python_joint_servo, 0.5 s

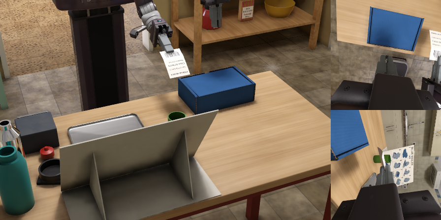R joints -46 38 52 71 53 -58 -106, 533 87 198, 94 1 -34, 34 1 94, 0. L joints 12 34 7 96 4 33 -15, 523 277 265, 18 0 -98, 0 -100 0, 5. Torso joints 787. Base. Camera 2003 -511 963, -78 31 -54, 38 93 -2
right.servo_j([-0.807, 0.670, 0.902, 1.238, 0.922, -1.011, -1.854])
right.gripper.move(0.000)
left.servo_j([0.205, 0.588, 0.126, 1.670, 0.074, 0.580, -0.261])
left.gripper.move(0.005)
torso.move(0.787)
base.move(0.000, 0.000, 0.000)

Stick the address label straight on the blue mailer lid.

right.servo_j([-0.937, 1.022, 0.575, 0.927, 1.227, -0.922, -2.192])
left.servo_j([0.137, 0.745, 0.088, 1.470, 0.037, 0.654, -0.154])
left.gripper.move(0.000)
